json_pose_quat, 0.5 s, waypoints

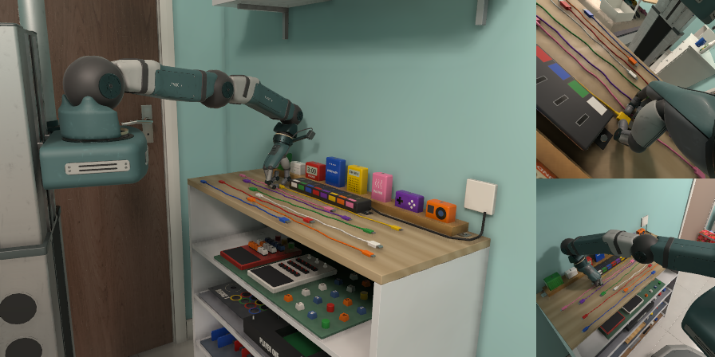R 573 314 -1, 20 -5 -98, -91 -37 -17, 4, tips 18 33 107, 18 60 108, 6 43 70. Base. Camera 90 -1000 376, 31 92 -24, 95 -32 1
{"arm": {"position": [0.573, 0.314, -0.001], "rotation": [0.038, -0.820, 0.562, -0.098], "gripper": 0.004, "thumb": [0.018, 0.033, 0.107], "index": [0.018, 0.060, 0.108], "middle": [0.006, 0.043, 0.070]}, "base": [0.000, 0.000, 0.000]}

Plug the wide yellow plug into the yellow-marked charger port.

{"arm": {"position": [0.574, 0.314, 0.005], "rotation": [0.038, -0.820, 0.562, -0.099], "gripper": 0.000, "thumb": [0.018, 0.040, 0.103], "index": [0.019, 0.053, 0.105], "middle": [0.006, 0.043, 0.065]}}
